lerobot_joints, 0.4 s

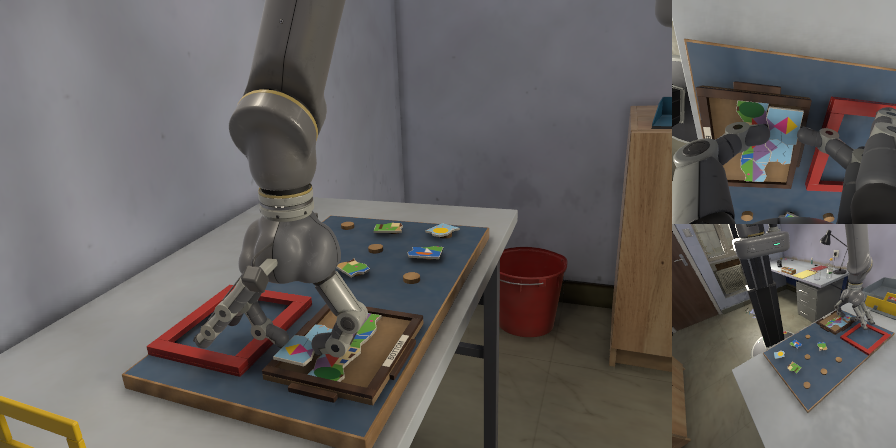R joints -50 67 -9 94 18 22 1, 470 366 810, 4 1 -100, 95 30 4, 33, tips 0 -29 158, 30 119 162, 0 27 160, -30 115 165. Torso joints 943. Base. Camera 37 768 1182, 62 -70 -35, -77 -63 -9
{"j1.pos": -49.6, "j2.pos": 67.4, "j3.pos": -9.1, "j4.pos": 93.7, "j5.pos": 17.7, "j6.pos": 21.6, "j7.pos": 1.2, "grip.pos": 22, "thumb_x.pos": 0.0, "thumb_y.pos": -29.4, "thumb_z.pos": 158.0, "index_x.pos": 30.3, "index_y.pos": 119.3, "index_z.pos": 161.8, "middle_x.pos": 0.0, "middle_y.pos": 26.7, "middle_z.pos": 159.9, "ring_x.pos": -30.3, "ring_y.pos": 115.0, "ring_z.pos": 164.9, "t1.pos": 942.9, "forward.pos": 0.0, "left.pos": 0.0, "turn_left.pos": 0.0}

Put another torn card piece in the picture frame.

{"j1.pos": -49.2, "j2.pos": 67.8, "j3.pos": -8.6, "j4.pos": 93.8, "j5.pos": 18.0, "j6.pos": 20.3, "j7.pos": 1.3, "grip.pos": 19, "thumb_x.pos": 0.0, "thumb_y.pos": -28.3, "thumb_z.pos": 158.0, "index_x.pos": 30.3, "index_y.pos": 119.5, "index_z.pos": 161.8, "middle_x.pos": 0.0, "middle_y.pos": 25.3, "middle_z.pos": 159.7, "ring_x.pos": -30.3, "ring_y.pos": 114.9, "ring_z.pos": 165.0, "t1.pos": 942.9, "forward.pos": -0.1, "left.pos": 0.0, "turn_left.pos": 0.0}
